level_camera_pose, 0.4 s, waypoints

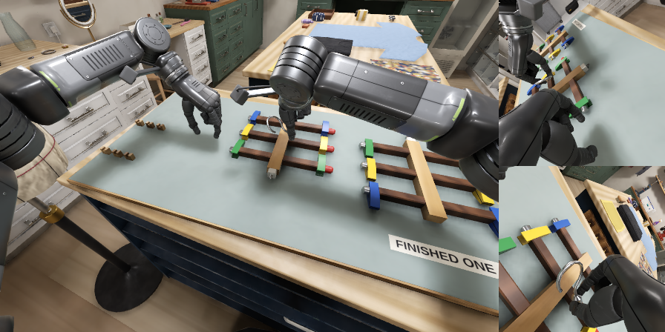R 101 316 426, 22 97 0, 1 0 100, 3, tips 17 34 125, 16 59 126, 7 45 63, -10 43 56, -22 42 51. L -119 319 436, 0 100 0, -94 0 33, 24, tips 16 -19 125, 16 -74 126, 6 -43 74, -10 -41 66, -21 -39 60. Base. Camera 391, -2 72 70, 100 2 0
R525579356522597500501500600003t500500500i500500500m500500500r500500500l500500500 L470580359500600500406500533024t500500500i500500500m500500500r500500500l500500500 B500500500

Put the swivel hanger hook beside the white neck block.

R518581342543588522454500589000t500511497i502487495m500499501r500499500l500499500 L474577358500600500406500533024t500499500m500500499
